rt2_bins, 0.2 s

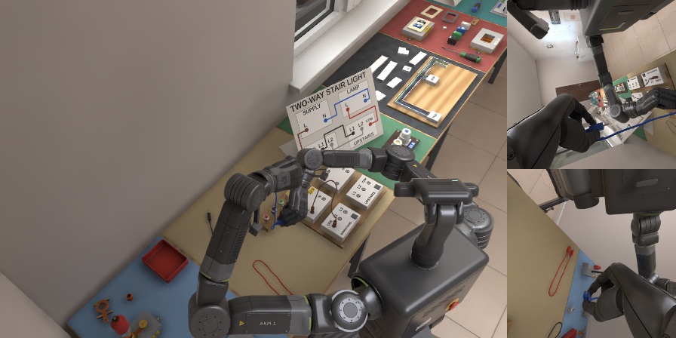R 401 154 179, 16 69 -71, -97 22 0, 2, tips 16 34 125, 17 56 125, 7 45 63, -10 43 56, -22 42 51. L 369 177 490, 73 -38 -57, 46 89 0, 0, tips 16 -36 124, 16 -57 125, 6 -45 63, -10 -43 56, -22 -42 51. Base. Camera -217 588 1379, 55 -30 -78, -51 -86 -3

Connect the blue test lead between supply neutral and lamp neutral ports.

0 129 128 116 128 128 128 254 128 127 129 128 128 129 128 128 129 128 128 129 128 128 128 128 128 128 128 128 128 255 128 128 128 128 128 128 128 128 128 128 128 128 128 128 128 128 128 128
